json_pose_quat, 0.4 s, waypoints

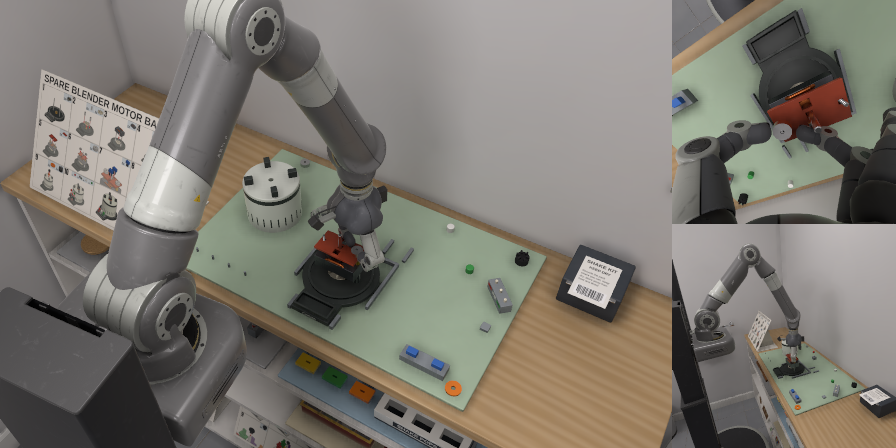R 510 -119 120, 0 0 -100, 59 81 0, 30, tips 0 -28 158, 30 124 157, 0 26 160, -30 125 157. Base. Camera -338 -505 1197, 61 31 -73, 43 -90 -2
{"arm": {"position": [0.510, -0.119, 0.120], "rotation": [0.000, 0.309, 0.951, -0.002], "gripper": 0.030, "thumb": [0.000, -0.028, 0.158], "index": [0.030, 0.124, 0.157], "middle": [0.000, 0.026, 0.160], "ring": [-0.030, 0.125, 0.157]}, "base": [0.000, 0.000, 0.000]}

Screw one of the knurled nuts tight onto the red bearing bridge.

{"arm": {"rotation": [0.000, 0.310, 0.951, -0.002], "gripper": 0.021, "thumb": [0.000, -0.027, 0.158], "middle": [0.000, 0.017, 0.160]}}
